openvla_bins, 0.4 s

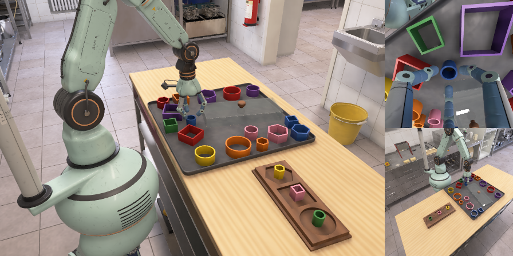R -9 -60 1236, 6 84 54, 60 -46 65, 47, tips 0 -31 146, 27 15 146, -27 16 146. Base. Camera 705, -1 -83 -56

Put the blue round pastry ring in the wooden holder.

130 135 132 128 128 128 84 128 128 128 128 128 128 128 128 128 128 128 128
